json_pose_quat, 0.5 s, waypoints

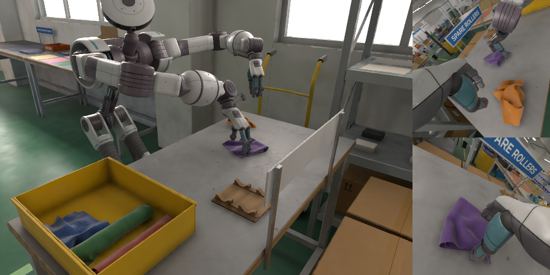R 756 70 870, 3 -2 -100, 88 -47 3, 105, tips 21 -4 153, 29 121 155, 6 121 154. L 636 378 1023, -1 0 -100, -77 64 0, 30, tips 22 -33 153, 30 -83 154, 6 -83 154. Base. Camera 1385 -961 1465, -56 71 -42, 78 62 1
{"right": {"position": [0.756, 0.070, 0.870], "rotation": [0.015, 0.858, 0.514, 0.006], "gripper": 0.105, "thumb": [0.021, -0.004, 0.153], "index": [0.029, 0.121, 0.155], "middle": [0.006, 0.121, 0.154]}, "left": {"position": [0.636, 0.378, 1.023], "rotation": [0.004, 0.425, -0.905, 0.000], "gripper": 0.030, "thumb": [0.022, -0.033, 0.153], "index": [0.030, -0.083, 0.154], "middle": [0.006, -0.083, 0.154]}, "base": [0.000, 0.000, 0.000]}

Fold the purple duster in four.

{"right": {"position": [0.762, 0.066, 0.869], "rotation": [0.013, 0.858, 0.514, 0.004], "gripper": 0.110, "thumb": [0.021, -0.005, 0.153], "index": [0.030, 0.125, 0.154], "middle": [0.005, 0.124, 0.154]}, "left": {"position": [0.637, 0.378, 1.023], "middle": [0.006, -0.084, 0.154]}, "base": [-0.001, 0.000, 0.000]}
